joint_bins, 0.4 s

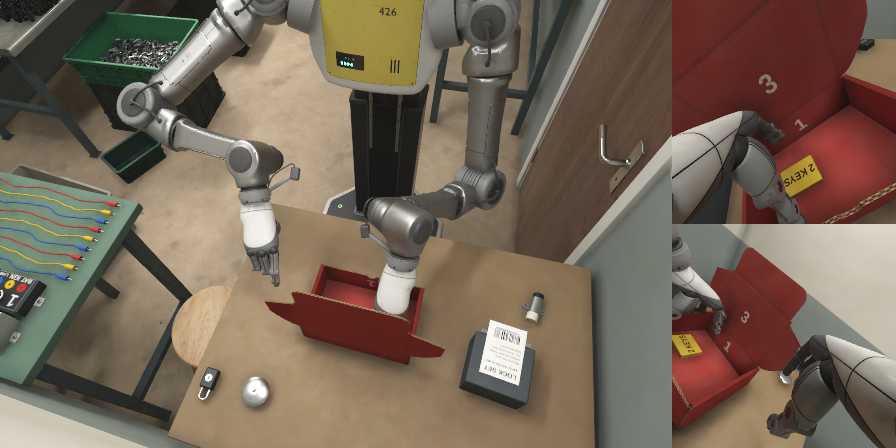R joints 47 51 -68 128 14 -67 71, 594 -91 1014, 23 9 -97, 90 37 25, 40, tips 12 12 134, 16 89 135, 7 47 80, -11 44 71. L joints 19 13 -27 113 0 -91 36, 600 151 915, 0 0 -100, -100 -2 0, 104, tips 9 10 133, 26 -110 136, 7 -113 135, -11 -43 71. Torso joints 811. Base. Camera 925 203 1808, -49 -21 -84, -28 96 -7

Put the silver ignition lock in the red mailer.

128 128 128 128 128 127 128 99 128 128 128 128 128 128 128 128 128 128 128 128 134 138 146 157 148 98 115 255 128 128 128 128 128 128 128 128 128 128 128 128 128 128 128 128
